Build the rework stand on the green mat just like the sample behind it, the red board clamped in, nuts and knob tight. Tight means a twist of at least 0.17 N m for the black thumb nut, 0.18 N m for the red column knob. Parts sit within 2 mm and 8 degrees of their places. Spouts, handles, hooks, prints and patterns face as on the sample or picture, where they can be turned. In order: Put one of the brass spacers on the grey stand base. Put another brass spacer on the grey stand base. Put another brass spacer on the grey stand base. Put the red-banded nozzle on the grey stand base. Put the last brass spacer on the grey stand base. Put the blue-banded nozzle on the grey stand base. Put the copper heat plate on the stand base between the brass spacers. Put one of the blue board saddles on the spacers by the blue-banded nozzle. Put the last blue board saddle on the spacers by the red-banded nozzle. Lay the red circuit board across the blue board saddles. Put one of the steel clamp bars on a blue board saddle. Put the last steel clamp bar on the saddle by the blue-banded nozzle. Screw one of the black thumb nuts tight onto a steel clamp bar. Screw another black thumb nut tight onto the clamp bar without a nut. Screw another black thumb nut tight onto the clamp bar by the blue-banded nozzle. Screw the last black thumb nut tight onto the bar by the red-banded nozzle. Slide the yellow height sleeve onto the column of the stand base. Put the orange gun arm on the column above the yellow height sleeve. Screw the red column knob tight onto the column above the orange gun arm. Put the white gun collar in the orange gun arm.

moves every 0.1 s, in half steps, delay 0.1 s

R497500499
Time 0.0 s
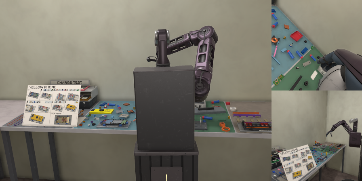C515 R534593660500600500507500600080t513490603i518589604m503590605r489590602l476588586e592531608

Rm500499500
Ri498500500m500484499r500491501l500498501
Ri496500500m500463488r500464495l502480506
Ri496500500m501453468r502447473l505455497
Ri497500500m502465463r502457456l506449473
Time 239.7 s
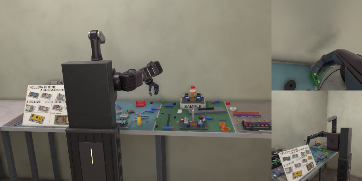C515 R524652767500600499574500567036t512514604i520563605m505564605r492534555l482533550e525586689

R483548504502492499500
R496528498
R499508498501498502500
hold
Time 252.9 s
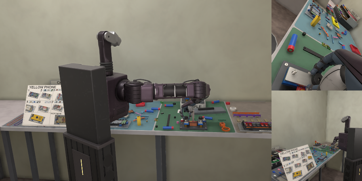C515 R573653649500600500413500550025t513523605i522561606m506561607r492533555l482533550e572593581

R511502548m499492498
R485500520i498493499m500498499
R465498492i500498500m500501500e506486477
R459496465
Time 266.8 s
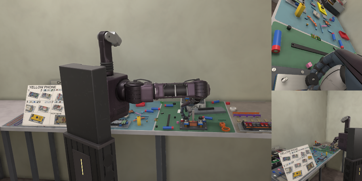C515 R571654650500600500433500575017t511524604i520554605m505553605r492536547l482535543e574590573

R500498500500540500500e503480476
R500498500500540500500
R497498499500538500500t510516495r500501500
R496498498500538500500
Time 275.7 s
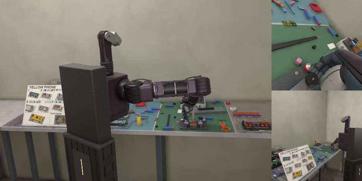C515 R572654649501600500487500599016t509525604i521555605m505553605r492536547l482535542e574584566

R497500499498538501500m499494498
R497498499500536500500t510516495i498490497
R497498499501524502500
hold
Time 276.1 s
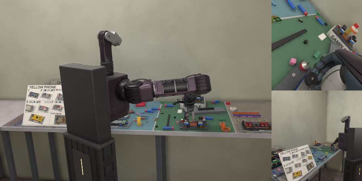C515 R572654649500600500510500600013t508527603i520555605m504550604r492536547l482535542e574583565

R494498502500502500500t511515495i498489497m500498499
hold
hold
R493498500500516500500t512514496i498490497
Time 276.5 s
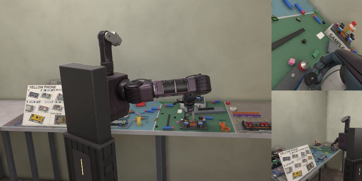C515 R572654649500600500511500599013t509527604i521555605m504550604r492536547l482535542e574583565

R491498501500532500500
R491498501500540500500t512513496m501499500
R491498501500540500500t512512496
R492498503500538500500t512511497i498491497m500500499
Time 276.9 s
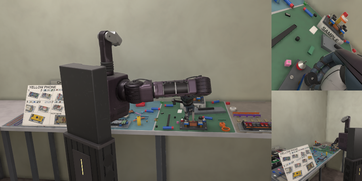C515 R572654649501600500535500594013t508527604i521555605m505551604r492536547l482535542e574585565

R492498503500536500500m500499499
R492498503500524500500t512510497
Rt513511497
Rt513512496i498491497
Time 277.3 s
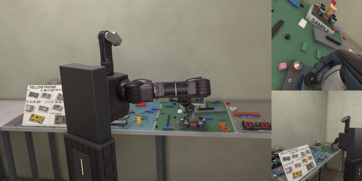C515 R572654649501600500550499586013t507527603i520555605m505551603r492536547l482535542e574587567

Rt513513496m500498499
Rt510510497i499493498
Rt503503500i500498500m500499500
Rt500499500i500501500m500502500
Rt501497500i500503500m500504500
Rt502495500i500505500m500506500
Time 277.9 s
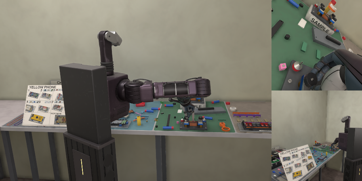C515 R572654649501600500550499586015t505526603i520556605m505551603r492536547l482535542e574587567

Rt506493500i500505500m500507501r500498502l500499503
R497500499t507494501i500502501m500507502r500497503
Rt505497501m500504501r500498505l500498505
Rl500499502
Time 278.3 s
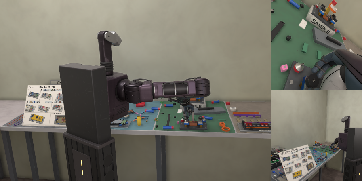C515 R571654650501600500550500586029t511518604i520560606m505560605r492534549l482534545e574587567

Rt501501500i500500499r500500503l500500501
Rl501500501
Rt501501500r500500502
hold
Rr500500502l500500501
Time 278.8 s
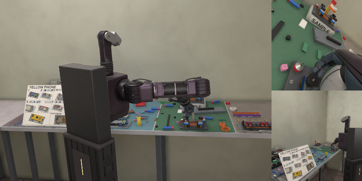C515 R571654649500600500550500586029t513519604i520560605m505560605r492533555l482533548e574587567

Rl500500501
Rl500500501
Rl500500501
R498500501500498500500l500500501
R498500501500484500500
R498500501500468500500
R500500500500462500500
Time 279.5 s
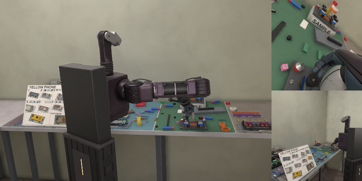C515 R571654650500600500543500590029t513519604i520560605m505560605r492533555l482533550e574586566

R498500501500460500500
R498500501500454500500m500500501
R497500499500446500500
R500500500500442500500
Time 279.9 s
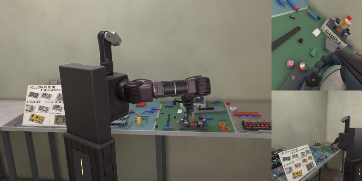C515 R571654650500600500513500599028t514519604i520560605m505560605r492533555l482533550e574583565

R500500500500442500500t499499501
R498498501500440500500t498499501
R496500501500440500500
R496500501502440499500
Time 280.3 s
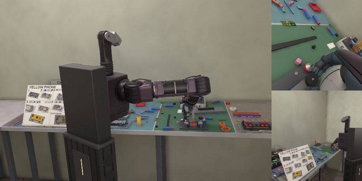C515 R572654650500600499471501596029t513518605i520560605m505560606r492533555l482533550e574587567

R497500499502444499500
R497500499500464500500t499500499
R497498502500484500500t500500499
R496498501
